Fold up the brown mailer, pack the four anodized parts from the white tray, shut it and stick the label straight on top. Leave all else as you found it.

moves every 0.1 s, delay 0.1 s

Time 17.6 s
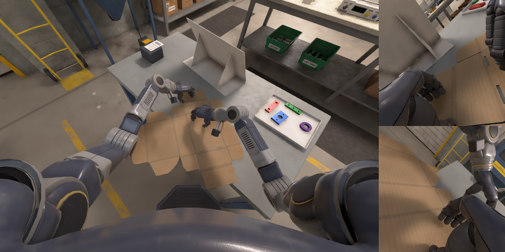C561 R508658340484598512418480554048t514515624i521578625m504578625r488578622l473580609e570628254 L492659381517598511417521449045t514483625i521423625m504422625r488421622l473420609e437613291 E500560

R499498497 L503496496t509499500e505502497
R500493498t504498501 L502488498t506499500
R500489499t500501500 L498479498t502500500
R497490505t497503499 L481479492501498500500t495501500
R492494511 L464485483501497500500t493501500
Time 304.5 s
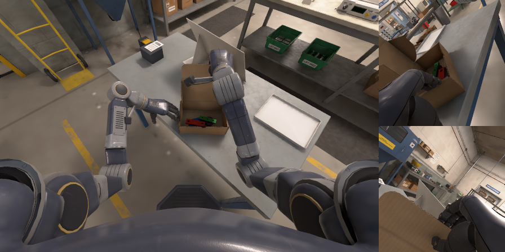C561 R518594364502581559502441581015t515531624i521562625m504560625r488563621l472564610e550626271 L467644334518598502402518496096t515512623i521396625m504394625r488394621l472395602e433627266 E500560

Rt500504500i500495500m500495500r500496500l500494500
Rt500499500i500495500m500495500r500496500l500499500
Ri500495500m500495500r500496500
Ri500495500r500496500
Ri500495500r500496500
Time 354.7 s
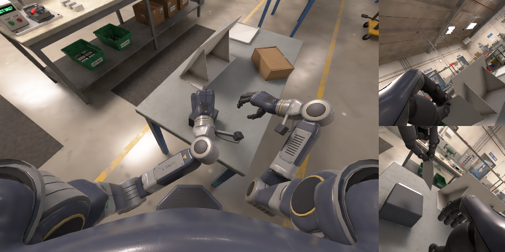C561 R554623333477594525438466570045t515517624i521576625m504577625r488577622l473579609e556631252 L511605337501561579499579439000t515459623i524450626m507449624r490457556l478458551e445631253 E500560

B467434569
B467434569
B467434569
B466434569
B466434569
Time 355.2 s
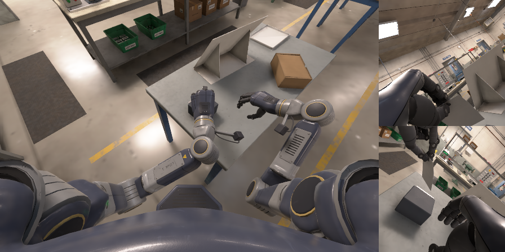C561 R554623333477594525438466570045t515517624i521576625m504577625r488577622l473579609e556631252 L511605337501561579499579439000t515459623i524450626m507449624r490457556l478458551e445631253 E500560

B467434569
B468435568
B468437566
B469439564
B469441563
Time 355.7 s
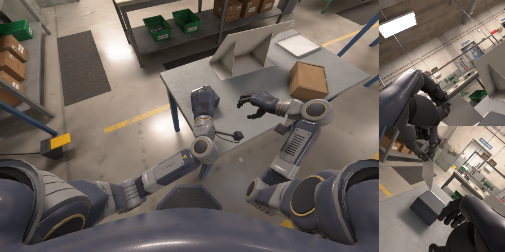C561 R554623333477594525438466570045t515517624i521576625m504577625r488577622l473579609e556631252 L511605337501561579499579439000t515459623i524450626m507449624r490457556l478458551e444631253 E500560

B470443560
B472445557
B473448555
B474451552
B476455548
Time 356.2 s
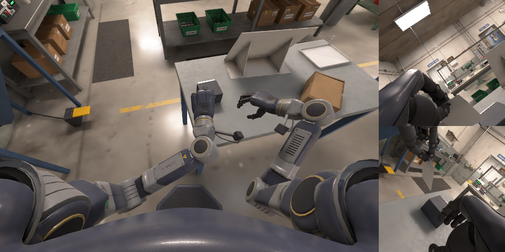C561 R554623333477594525438466570045t515517624i521576625m504577625r488577622l473579609e556631252 L511605337501561579499579439000t515459623i524450626m507449624r490457556l478458551e444631253 E500560

B478458544
B480462540
B481466536
B483470532
B486474528
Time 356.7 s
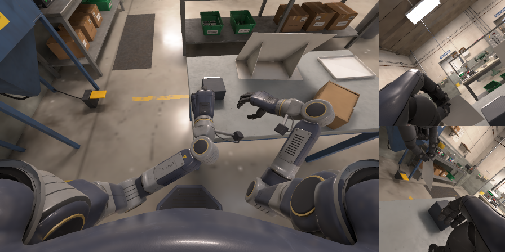C561 R554623333477594525438466570045t515517624i521576625m504577625r488577622l473579609e555631252 L510606337501561579499579439000t515459623i524450626m507449624r490457556l478458551e444631253 E500560

B488478524
B490483519
B493488513
Lt505485494i498510496 B496492508
B498496504
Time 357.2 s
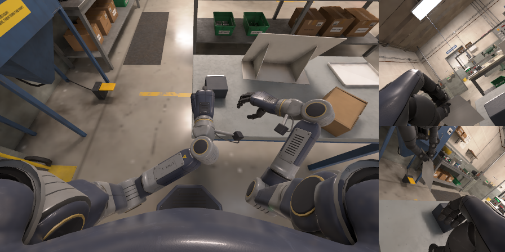C561 R554623333477594525438466570045t515517624i521576625m504577625r488577622l473579609e555631252 L510605337501561579499579439000t515459623i524450626m507449624r490457556l478458551e444631253 E500560

B499498502
Li496508497 B499496502
B497491503
B496486504
Li497511496 B496483506
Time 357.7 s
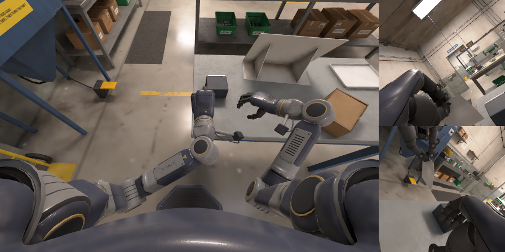C561 R554623332477594525437466570045t515517624i521576625m504577625r488577622l473579609e557631251 L511606337502562579499579438000t516459623i524449626m507449624r490457556l478458551e446631253 E500560

Lt504484494i497513495m498509496 B495479508
B493475509
Lt504483493i497510496 B492471510
Lt504482493i497508497m500507497 B492468512
B491464513
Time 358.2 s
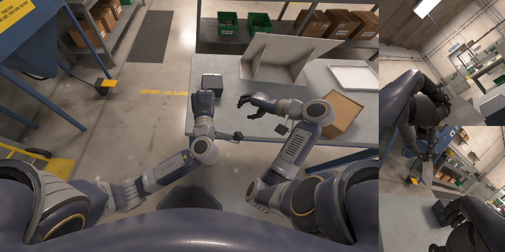C561 R554623332477594525438466570045t515517624i521576625m504577625r488577622l473579609e556631251 L511606337501562579499579438000t516460624i525451625m505450625r490457556l478458551e445631253 E500560

B490460514
B489457515
B489454517
B488451518
B487448518
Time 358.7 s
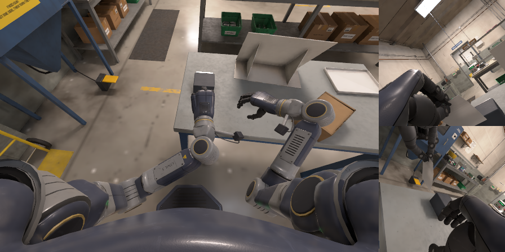C561 R554623332477594525438466570045t515517624i521576625m504577625r488577622l473579609e556631252 L511605337501561579499579439000t516460623i525450626m505449625r490457556l478458551e445631253 E500560

B486446519
B486443520
Lt503482492i497509496m500508495 B486440521
B485438522
B484437523
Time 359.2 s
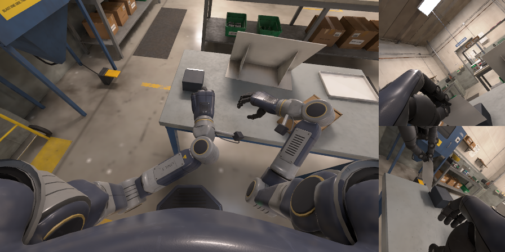C561 R554623332477594525438466570045t515517624i521576625m504577625r488577622l473579609e556631252 L511605337501561579499579439000t516460623i525450626m505449625r490457556l478458551e445631253 E500560

B484435524
B484434524
Lt503483493 B484433524
B483431525
B483430525
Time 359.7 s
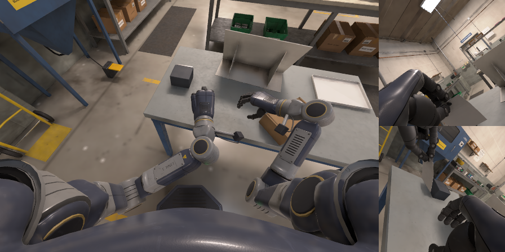C561 R554623333477594525438466570045t515517624i521576625m504577625r488577622l473579609e556631252 L511605337501561579499579439000t516460623i526450625m505449625r490457556l478458551e445631253 E500560

B483430525
B483430525
B483430525
B483430525
Lt502483494i495510496 B484430525
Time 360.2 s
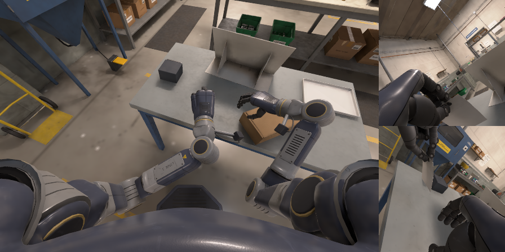C561 R554623333477594525438466570045t515517624i521576625m504577625r488577622l473579609e556631252 L511605337501561579499579439000t516460623i526450625m505449625r490457556l478458551e444631253 E500560

B484431525
B483432524
Li496513495 B483433524
B484435523
B485437523
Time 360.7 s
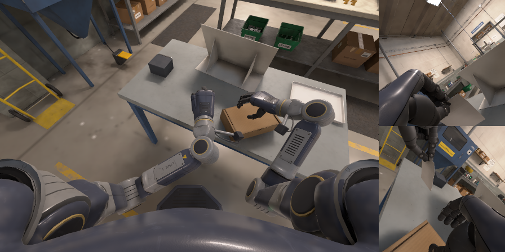C561 R554623333477594525438466570045t515517624i521576625m504577625r488577622l473579609e556631252 L511606337501562579499579439000t515459624i523449626m505449625r490457556l478458551e444631253 E500560

B485438522
B485440522
B486443521
B487445520
B487447518
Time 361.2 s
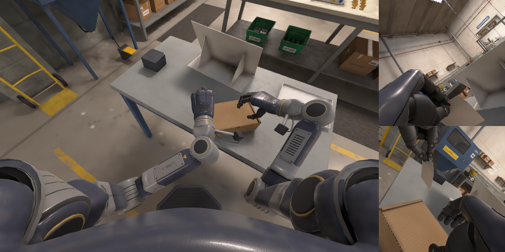C561 R554623333477594525438466570045t515517624i521576625m504577625r488577622l473579609e555631252 L511606337501561579499579439000t515460624i522450626m505449625r490457556l478458551e444631253 E500560

B487450517
B488454517
B489457516
Lt502483493i498512495 B490460514
B491463513
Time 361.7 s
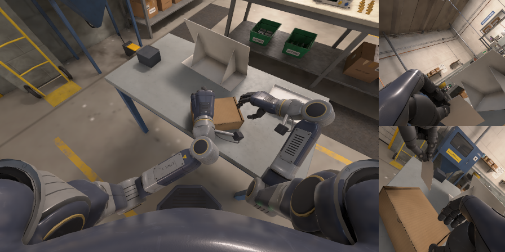C561 R554623333477594525438466570045t515517624i521576625m504577625r488577622l473579609e555631252 L510605337501561579499579439000t515460624i522450626m505449625r490457556l478458551e444631253 E500560

B492467512
Lt501483493i498511496 B493471511
B493474509
B494478508
Lt501481492i497507497 B495482506
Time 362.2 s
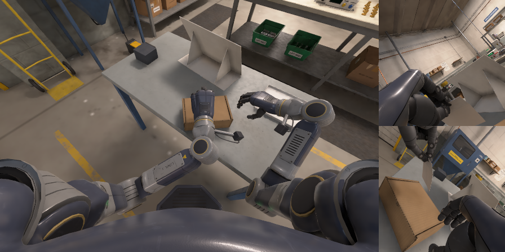C561 R554623332477594525438466570045t515517624i521576625m504577625r488577622l473579609e555631251 L510606337501562579499579438000t515461624i525452625m505449625r490457556l478458551e444631253 E500560

B496486505
B497490504
B499495502
hold
hold
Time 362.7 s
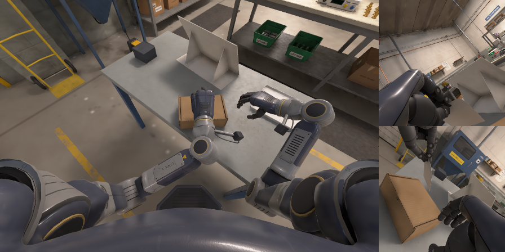C561 R554623333477594525438466570045t515517624i521576625m504577625r488577622l473579609e555631252 L510605337501561579499579439000t515461624i525452625m505449625r490457556l478458551e444631253 E500560

hold
hold
hold
hold
hold
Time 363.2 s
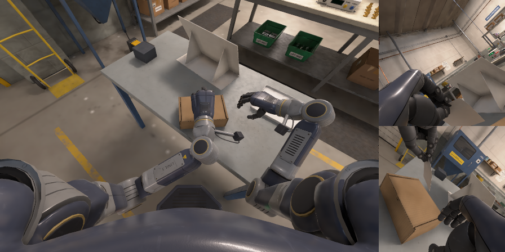C561 R554623332477594525438466570045t515517624i521576625m504577625r488577622l473579609e556631251 L511606337501561579499579439000t515461624i525452625m505449625r490457556l478458551e444631253 E500560

hold
R498499510499493497500 L502505504502498498500
R497498520497485494500 L507512510504495497500
R497499525496482493500 L510518516505494497500
R497499526497483493500 L511521519506493496500
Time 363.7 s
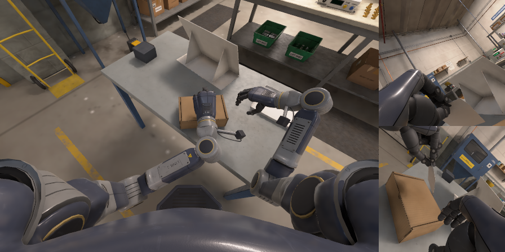C561 R554623338479596519426472561045t515517624i521576625m504577625r488577622l473579609e560629259 L513609340499558581504581442000t515461624i525452625m505449625r490457556l478458551e446631255 E500560

R496499524498483493500 L511523518506494496500
R496498523497483492500 L509523515505494496500
R495499522497483492500 L506521510504495497500
R495500522497483493500 L504518507503496498500
R495502521497483493500 L502510503t503480491
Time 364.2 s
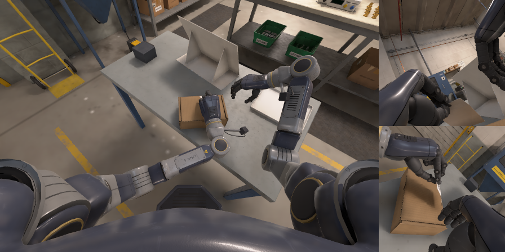C561 R552623351488599507407487535045t515517624i521576625m504577625r488577622l473579609e570618278 L518621349493551586515586451000t515461624i525452625m505449625r490457556l478458551e451628262 E500560

R495503519498482493500
R494505516498483493500
R494507512497485493500
R496505506498490496500
hold
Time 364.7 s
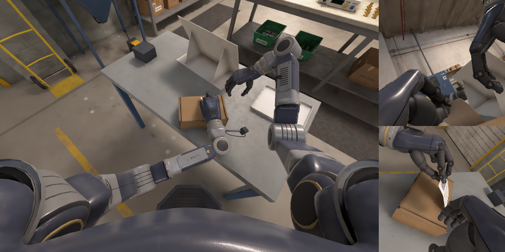C561 R550626360500600499400500505045t515517624i521576625m504577625r488577622l473579609e572605292 L518623349493550586516586451000t515461623i525452625m505449625r490457556l478458551e452628263 E500560

R499499499501500500500
hold
L499500499
R499499499 L499505499
L499510499
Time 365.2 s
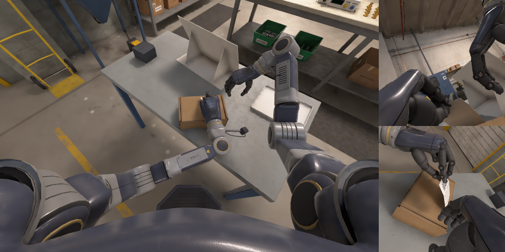C561 R550626360500600500400500504045t515517624i521576625m504577625r488577622l473579609e572604293 L518623349493550586516586451000t515461623i525452625m505449625r490457556l478458551e452628263 E500560

L500513494t503480492i496507497m500509495
L500513489
L500513487499500499500
L499512489
L499512491498500500500
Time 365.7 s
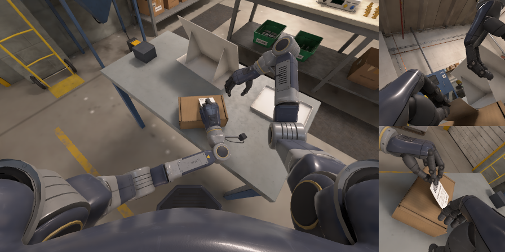C561 R550626360500600500400500504045t515517624i521576625m504577625r488577622l473579609e572604293 L518630345493551586517585450000t514461623i523452625m504450625r490457556l478458551e452629262 E500560

R495499499 L500512493497500500500
R476501498 L500512494496500500500
R455503496 L499511495496500500500
R445506495 L498509496496500499500
R446510495 L498507497496500499500
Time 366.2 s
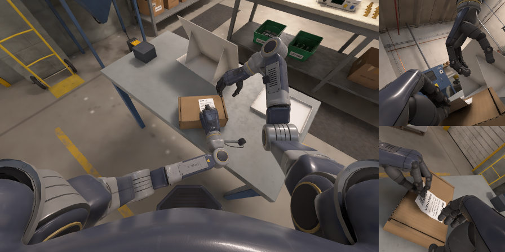C561 R537628359500600500400500504045t515517624i521576625m504577625r488577622l473579609e568606293 L518637342493556582517582445000t514461623i523452625m504450625r490457556l478458551e451629260 E500560

R451518496 L499503498497500500500
R459525496
R476524497
R493519498
R500513499
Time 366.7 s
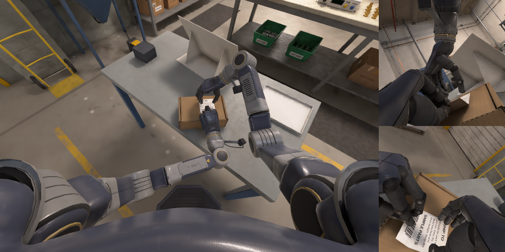C561 R518638358500600500400500504045t515517624i521576625m504577625r488577622l473579609e559611291 L519638342493559580517580443000t514461624i523452625m504450625r490457556l478458551e452629259 E500560

R500509499
R500506499
R500506499
hold
hold
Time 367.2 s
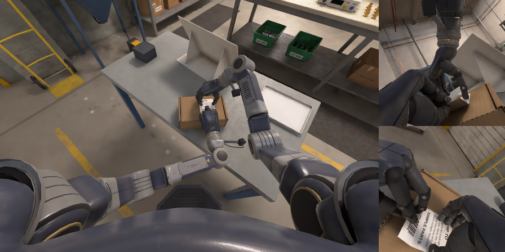C561 R518642359500600500400500504045t515517624i521576625m504576625r488577622l473579609e558613290 L519639342493559581517580443000t514461624i523452625m504450625r490457556l478458551e452629260 E500560

Rt499501501m500500501 Lt501490497i499504499m501505498
Lt501500500i500499500m500501500
Lt500501500i500498501m499498500
Rt499501500 Lt500502500i500497501m499497500
Lt500503500i501492502m499496500
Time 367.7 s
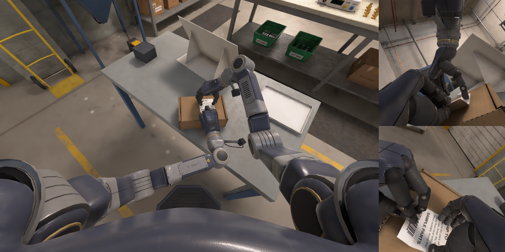C561 R518641359500600500400500504045t515517625i521576625m504576625r488577622l473579609e558613290 L519639342493559581517580443000t514463624i522451625m504449625r490457556l478458551e452629260 E500560

Lt500508500i500487501m500491500r500501502l500501501
Rm499501501 Lt501511500i500486501m501490500r500504503l501502505
Lt501511500i501490499m502492501r500501505l500501503
L500500499i501495499r500501503l501502503
Rt498502500 Lt501504499m501498500r500499505l501502503
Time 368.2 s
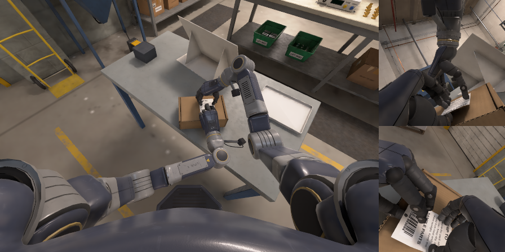C561 R518641359500600501400500504045t515516625i521576625m504576625r488577622l473579609e558613290 L518638343493559581517580443024t514475624i523436626m505436626r490459560l478460555e452629260 E500560

hold
L501498498t501503500m501499500r500499503l500500502
Rt498502499m500502501 L501497498r500500502
L501497498l500500501
Rt498503499 L500497498t502500501r500501501l500500501
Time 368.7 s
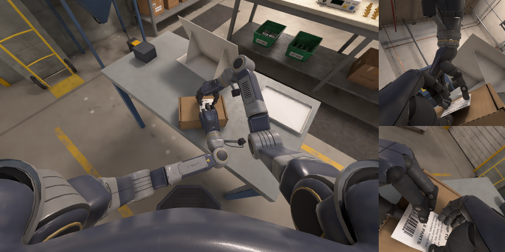C561 R518641359500600501400500504045t515517624i521576625m504576625r488577622l473579609e558613290 L518638343493559581517580443027t514477624i523436626m506435626r490459565l479461558e452629260 E500560

L500497498t502499501r500501501l500500501
Rt499502500 L501498497t502498501
L501498495t501498501
L501498493t501498500
Ri499500500 L501498491t501498500
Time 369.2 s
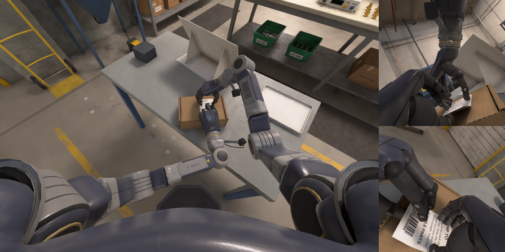C561 R518641359499600501400499504044t514517624i521576625m504576625r488577622l473579609e558613290 L518637341493559580517580443026t516476625i523436626m506435626r490460566l478461559e452629260 E500560

L501496487t500498499
Rt500501501m500502502 L500496486t499496500
L500495482
L501493477t499498500
L501493481
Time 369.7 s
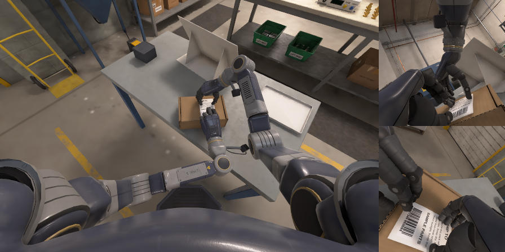C561 R518641359499600501400499504044t515518625i520576625m504576626r488577622l473579609e558613290 L519635334494559581517580443021t515471625i523436626m506435626r490460566l478461559e451630258 E500560

Ri501500500m499503501 L500497491
hold
L499500500
Rt501500500m500503501
R499503498 L491496494t500507500i500492500m500493500
R498497498 L476490484t500516500i500484500m500484500
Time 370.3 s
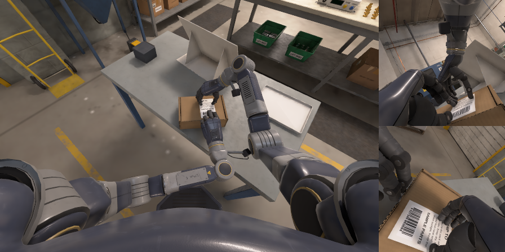C561 R518641359500600501400500504043t514518625i521576625m504576625r488577622l473579609e558613290 L519634330493559581517580443021t515471625i523435626m506435626r490460566l478461559e450630256 E500560

R498490493 L464486479t500523500i500478500m500478500
R499483487t500499499m500502500 L458484480t500521500i500479500m500479500
R500483479t500499500m500499499 L456483483
R501489471m500498499 L455484486t500506499
R502497471 L455485488
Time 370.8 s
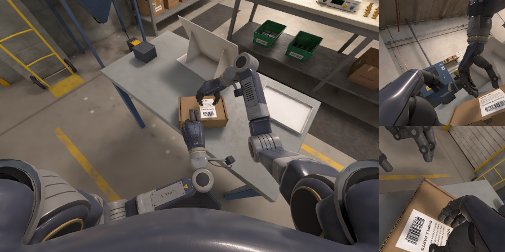C561 R517635352500600500400500504045t515517624i521576625m504578626r488577622l473579609e559614288 L499626320494559580517580442076t515498625i523407626m506407626r490460566l478461559e436632236 E500560

R502504477 L455486489
R501510485m500499500 L457488490
R500514493 L460491491
R500514498 L467493493
R500511500 L476496496
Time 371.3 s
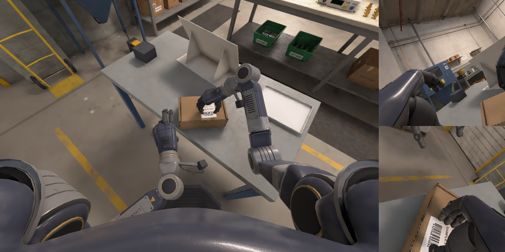C561 R518640343500600500400500504045t515517625i521576625m504576625r488577622l473579609e559620279 L476619315494559580517580442078t515500624i523406626m506407626r490460566l478461559e423624211 E500560

R500507500 L485498498
hold
R500498499 L499500499
R500494499
R500488504
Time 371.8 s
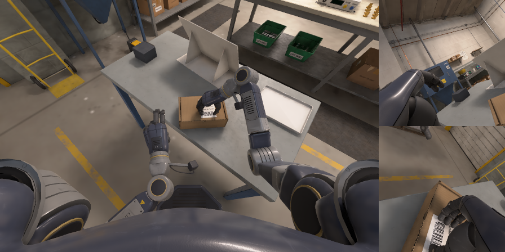C561 R518641344500600500400500504045t515517625i521576625m504576625r488577622l473579609e559621278 L470619315494559580517580443078t515500624i523406626m506407626r490460566l478461559e420620205 E500560

R499484513
R498485525
R497490536500501500500
R498498537
R498507529
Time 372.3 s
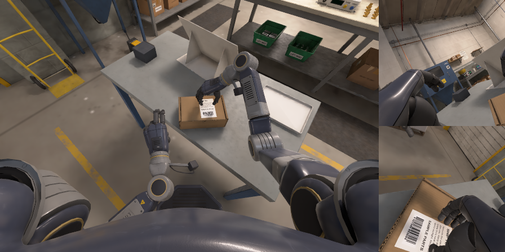C561 R517635356500600499400500505045t515517625i521576625m504576625r488577622l473579609e559614289 L470619315493559580517580443078t515500624i523406626m506407626r490460566l478461559e420620205 E500560

R499512518
R500511507
R500509500
R500508498
R500506499
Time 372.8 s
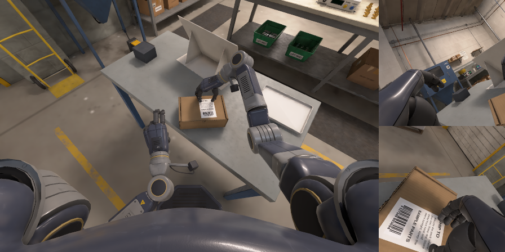C561 R517641363500600500400500505045t515517625i521576625m504576625r488577622l473579609e557609294 L470619314493559580517580443078t515500624i523406626m506407626r490460566l478461559e420620205 E500560

hold
R501500499
R501495499
R500492499
R500494499
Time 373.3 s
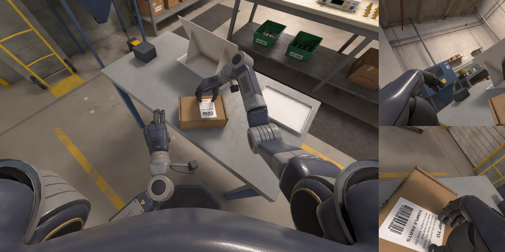C561 R517640363500600500400500505045t515517625i521576625m504576625r488577622l473579609e557609293 L470619315494559580517580443078t515500624i523406626m506407626r490460566l478461559e420620205 E500560

hold
hold
hold
R509482494t500492500i500508500m500508500r500508500l500508500e509497501
R520464488t500484500i500517500m500517500r500516500l500514499
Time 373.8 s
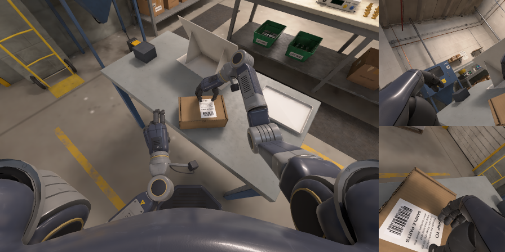C561 R517639363500600500400500505045t515517625i521577625m504577625r488578622l473580609e557609294 L470619314494559580517580443078t515500624i523406626m506407626r490460566l478461559e420620205 E500560

R530461482t500480500i500520500m500520500r500519500l500516496
R535468479r500513500
R538473479l500505498
R540476479l499503499e527497493
R542478479l500501500e538492491
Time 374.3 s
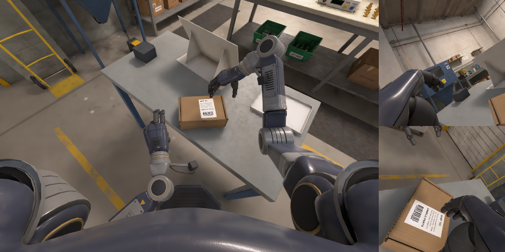C561 R535621353500600501400499505088t515495625i521598625m504598625r488599622l472599605e566609291 L470619314494559580517580443078t515500624i523406626m506407626r490460566l478461559e420620205 E500560

R543480479e541489488
R541483482e538487487
R537487485e534487488
R529492490e527488490
R521496495e519489493
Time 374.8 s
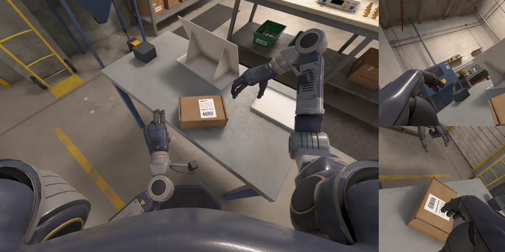C561 R556612344500600500400500505088t515495625i521598625m504598625r488599622l473599605e586604285 L470619315493559580517580443078t515500624i523406626m506407626r490460566l478461559e419619205 E500560

R511498498e510493497
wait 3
R499499499
hold
R498499499
hold
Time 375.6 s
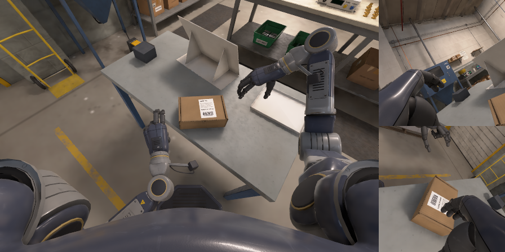C561 R561611343500600500400500505088t515495625i521598625m504598625r488599622l473599605e591601283 L470619315493559580517580443078t515500624i523406626m506407626r490460566l478461559e419620205 E500560

R499499499
hold
hold
hold
hold
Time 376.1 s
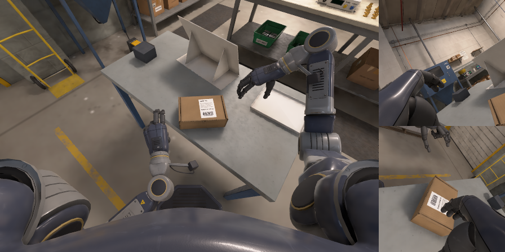C561 R560611343500600500400500505088t515495625i521598625m504598625r488599622l473599605e591601283 L470619315493559580517580443078t515500624i523406626m506407626r490460566l478461559e419620205 E500560

hold
hold
hold
